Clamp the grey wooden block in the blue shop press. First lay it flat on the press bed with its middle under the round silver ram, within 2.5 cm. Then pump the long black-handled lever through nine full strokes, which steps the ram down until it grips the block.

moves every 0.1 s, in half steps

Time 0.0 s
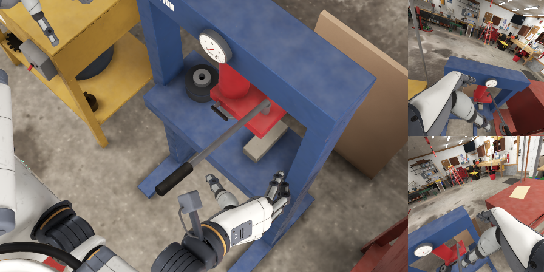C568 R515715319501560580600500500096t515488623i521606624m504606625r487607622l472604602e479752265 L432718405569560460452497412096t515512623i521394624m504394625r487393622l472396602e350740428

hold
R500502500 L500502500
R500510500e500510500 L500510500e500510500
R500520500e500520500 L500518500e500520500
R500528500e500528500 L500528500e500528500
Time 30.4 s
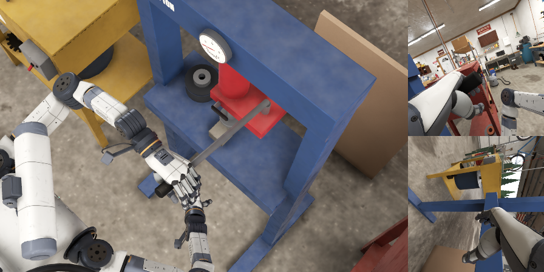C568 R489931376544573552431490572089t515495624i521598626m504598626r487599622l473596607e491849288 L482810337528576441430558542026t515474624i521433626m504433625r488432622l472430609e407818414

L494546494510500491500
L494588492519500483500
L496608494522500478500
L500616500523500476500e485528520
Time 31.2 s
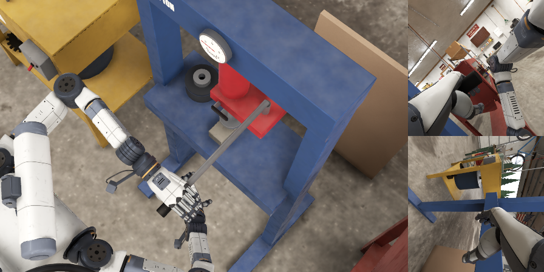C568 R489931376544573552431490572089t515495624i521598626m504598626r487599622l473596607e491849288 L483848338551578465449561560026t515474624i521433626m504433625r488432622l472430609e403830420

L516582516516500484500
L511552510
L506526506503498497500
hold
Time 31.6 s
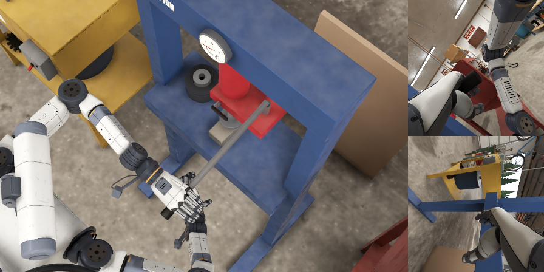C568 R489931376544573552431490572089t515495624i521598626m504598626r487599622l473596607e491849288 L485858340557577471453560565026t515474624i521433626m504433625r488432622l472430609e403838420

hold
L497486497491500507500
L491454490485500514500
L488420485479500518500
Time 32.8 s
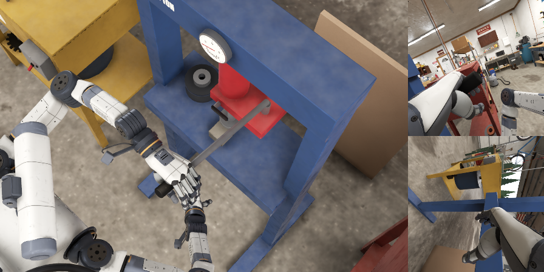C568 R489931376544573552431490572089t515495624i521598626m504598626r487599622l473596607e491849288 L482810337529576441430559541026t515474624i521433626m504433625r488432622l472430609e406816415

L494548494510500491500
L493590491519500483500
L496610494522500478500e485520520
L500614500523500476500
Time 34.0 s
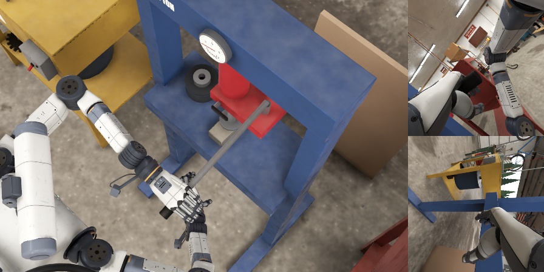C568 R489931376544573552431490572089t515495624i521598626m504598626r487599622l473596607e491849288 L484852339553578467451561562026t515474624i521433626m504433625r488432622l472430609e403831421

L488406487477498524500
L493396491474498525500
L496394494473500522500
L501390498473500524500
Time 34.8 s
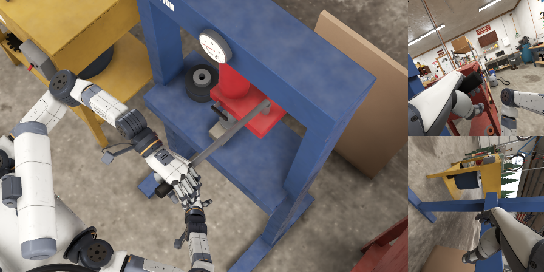C568 R489931376544573552431490572089t515495624i521598626m504598626r487599622l473596607e491849288 L482810337528575441431559542026t515474624i521433626m504433625r488432622l472430609e405814415

L494546494510500491500
L494588492519500483500
L496608494522500478500
L500618500525500477500e484508516
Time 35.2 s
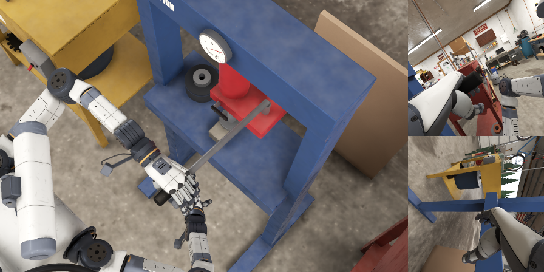C568 R489931376544573552431490572089t515495624i521598626m504598626r487599622l473596607e491849288 L481825336537578450437561548026t515474624i521433626m504433625r488432622l472430609e403817418

L505620504525500477500e490506509
L509620510525500477500e501538511
L512616515522500478500
L516600516519500481500
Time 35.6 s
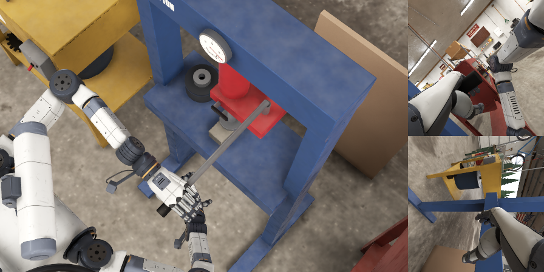C568 R489931376544573552431490572089t515495624i521598626m504598626r487599622l473596607e491849288 L483848338551578465448561560026t515474624i521433626m504433625r488432622l472430609e403824420

L516582516516500484500
L511552512510500491500
hold
hold
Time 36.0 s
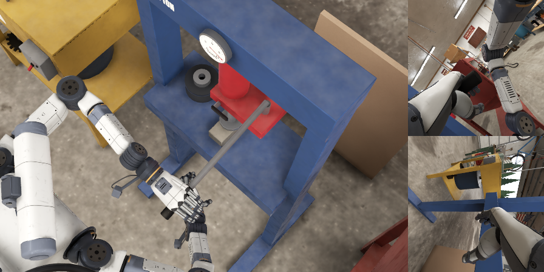C568 R489931376544573552431490572089t515495624i521598626m504598626r487599622l473596607e491849288 L485858340557577470453560565026t515474624i521433626m504433625r488432622l472430609e403833421

hold
L499488497494498506500t500506500i500494500m500494500r500494500l500495500
L493456491485498512500t500518500i500482500m500482500r500484500l500483501
L488428487480500516500t500528500i500472500m500475501r500473500l500474497
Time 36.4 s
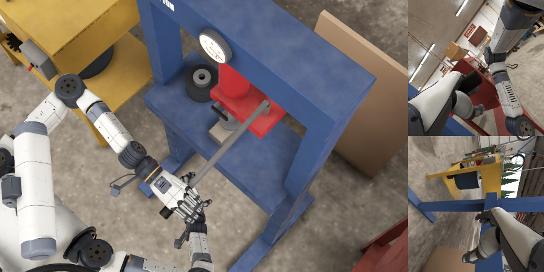C568 R489931376544573552431490572089t515495624i521598626m504598626r487599622l473596607e491849288 L484852339553578467450560562039t515480625i521426626m504426625r488426622l472423610e403828420

L489416488478500520500m500479501
L493414491478498520500m500487499r500487499e489432488
L496420494479498518500m500495499e495478496
L499420496479500518500e505502498
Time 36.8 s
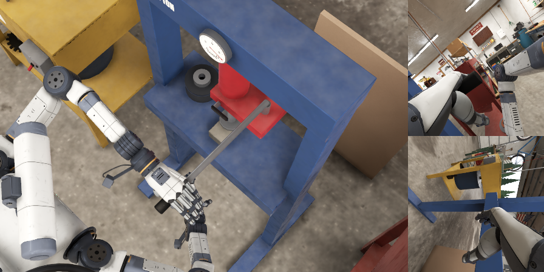C568 R489931376544573552431490572089t515495624i521598626m504598626r487599622l473596607e491849288 L481834336542579456441561553083t515502625i521404626m504404625r487404621l472403606e401814418

L501412498478502520500e511504493
L503408503476502519500e512500489
L507410505478500520500
L506424508482500515500
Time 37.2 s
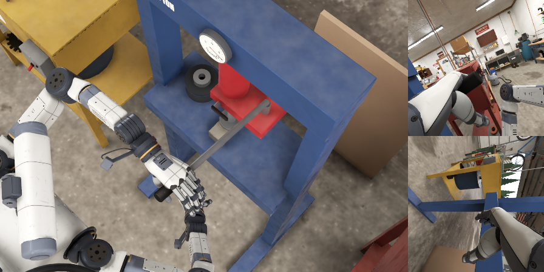C568 R489931376544573552431490572089t515495624i521598626m504598626r487599622l473596607e491849288 L482813336531577444432559543084t515503624i521404626m504404625r487403621l472403606e403813416

L498452512
L490460522
L483446536497500501500
L479434550
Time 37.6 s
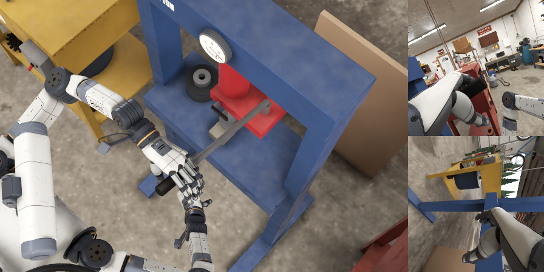C568 R489931376544573552431490572089t515495624i521598626m504598626r487599622l473596607e491849288 L480803341528575440430559541084t515503624i521404626m504404625r487403621l472403606e403811416

L475430553500500500500
L472432556e477474507
L468436557e475474506
L470444551e479480505
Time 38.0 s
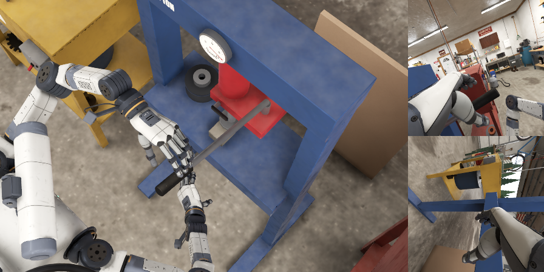C568 R489931376544573552431490572089t515495624i521598626m504598626r487599622l473596607e491849288 L475789352528575440430559541084t515503624i521404626m504404625r487403621l472403606e397806418

L477462536e489488502
L486478523e491492501
hold
L499498502
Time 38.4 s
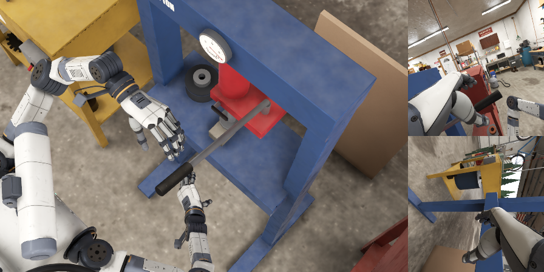C568 R489931376544573552431490572089t515495624i521598626m504598626r487599622l473596607e491849288 L470782359528575440430559541084t515503624i521404626m504404625r487403621l472403606e395805418

hold
hold
hold
hold
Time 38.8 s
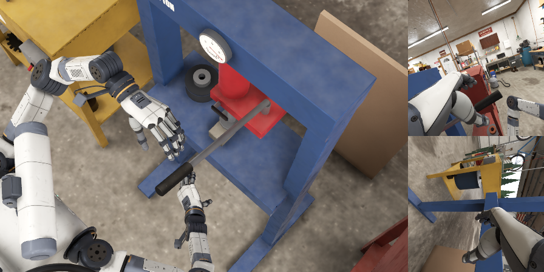C568 R489931376544573552431490572089t515495624i521598626m504598626r487599622l473596607e491849288 L470782359528575440430559541084t515503624i521404626m504404625r487403621l472403606e395804418

hold
hold
hold
hold
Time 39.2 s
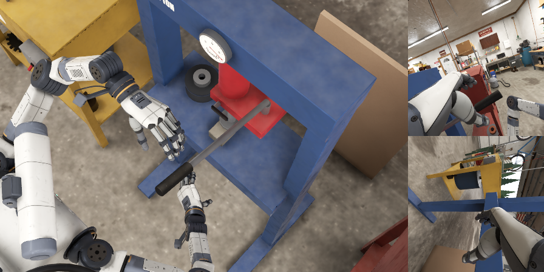C568 R489931376544573552431490572089t515495624i521598626m504598626r487599622l473596607e491849288 L470782359528575440430559541084t515503624i521404626m504404625r487403621l472403606e395804418

done
